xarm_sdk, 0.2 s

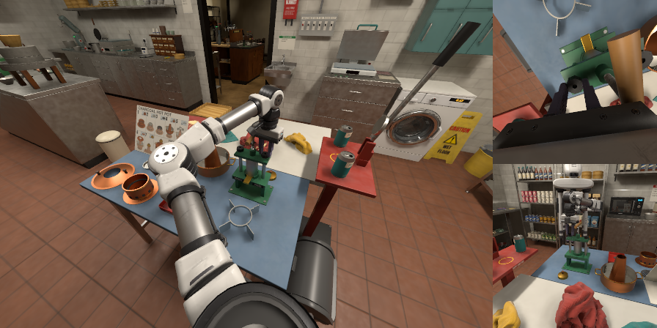R 804 -1 266, 0 0 -100, 45 89 0, 28. Base. Head 7 41. Camera 254 10 676, 75 9 -66, 12 -99 0
arm.set_servo_cartesian([804.4, -1.4, 266.3, 180.0, 0.0, 153.1])
arm.set_gripper_position(218)
base.move(0.0, 0.0, 0.0)
head.move(7.0, 41.0)

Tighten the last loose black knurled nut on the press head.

arm.set_servo_cartesian([804.4, -1.1, 266.5, 180.0, 0.0, 153.1])
arm.set_gripper_position(334)
